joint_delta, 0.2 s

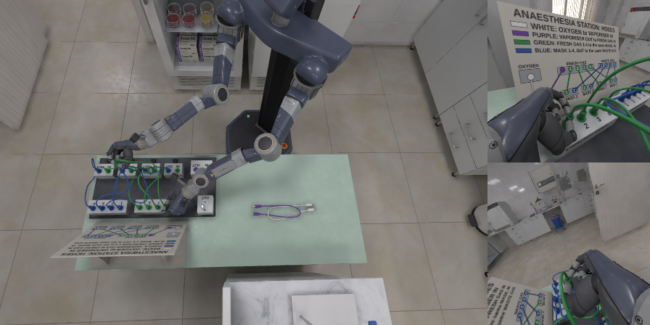R joints -28 75 39 36 -78 -51 113, 821 -111 1021, 82 21 -54, 25 -97 0, 3, tips 18 33 107, 19 57 109, 7 45 62, -10 43 56, -22 41 51. L joints 8 76 -108 31 50 -19 113, 803 77 820, 42 -56 -71, -82 -56 -4, 3, tips 17 -33 107, 21 -57 108, 6 -45 63, -10 -43 55, -22 -42 50. Torso joints 511. Base. Camera 758 450 1963, -29 -22 -93, -68 73 4

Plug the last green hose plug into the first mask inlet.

R500500500500500500500497t502516492i504481486m500500500r500500500l500500500 L497501496494531495466497t502492496i499508496m500500500r500501500l501500500 B500500500
